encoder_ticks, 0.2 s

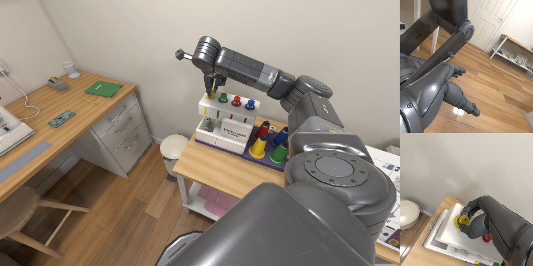R joints 65 62 -55 103 43 -107 88, 481 -434 1025, 0 0 -100, 46 -89 0, 17, tips 16 31 124, 25 63 125, 5 63 125, -10 43 56, -22 42 51. L joints -2 18 -26 31 41 -94 -107, -83 334 539, -77 44 -47, 51 86 -3, 96, tips 15 12 123, 21 -106 124, 4 -106 125, -13 -107 122, -28 -104 102. Torso joints 331. Base. Head -37 49. Camera 60 -49 1419, 51 -40 -76, -61 -80 1
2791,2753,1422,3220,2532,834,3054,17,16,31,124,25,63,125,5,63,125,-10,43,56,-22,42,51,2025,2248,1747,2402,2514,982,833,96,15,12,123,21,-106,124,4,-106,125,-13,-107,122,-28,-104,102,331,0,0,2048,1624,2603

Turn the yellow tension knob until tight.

2790,2758,1424,3224,2534,842,3045,4,16,34,123,24,61,124,5,62,124,-10,43,55,-21,41,52,2025,2248,1747,2401,2514,982,833,96,15,12,123,21,-106,124,4,-106,125,-13,-107,122,-28,-104,102,331,0,0,2048,1624,2603
